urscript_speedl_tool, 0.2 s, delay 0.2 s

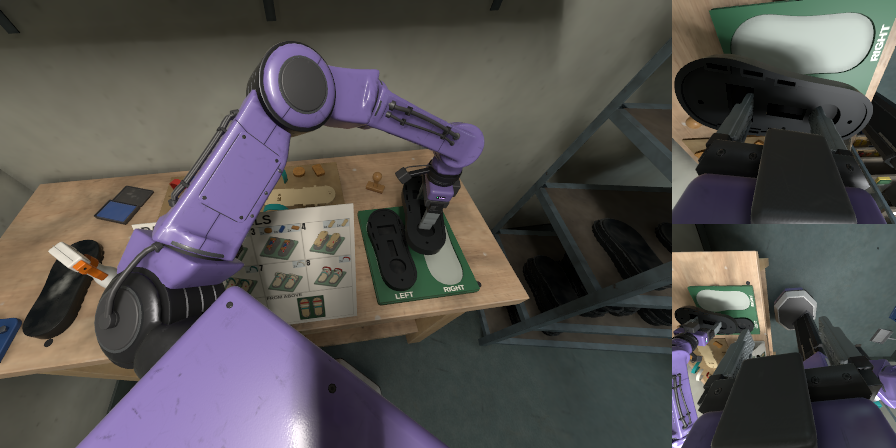R 422 200 89, 0 100 0, 30 0 -95, 94. L 230 516 399, -1 100 0, -13 0 -99, 79. Base. Head 34 55. Camera 649, 0 82 57, 100 0 0

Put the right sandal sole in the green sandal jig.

speedl(in_tool([0.000, 0.000, 0.000, 0.00, 0.00, 0.00]), a=5) # right
rq_move(0) # right
speedl(in_tool([0.073, 0.043, 0.133, 0.02, 0.03, -0.30]), a=5) # left
rq_move(54) # left
set_base([0.000, 0.000, 0.00])
set_head([0.00, 0.00])
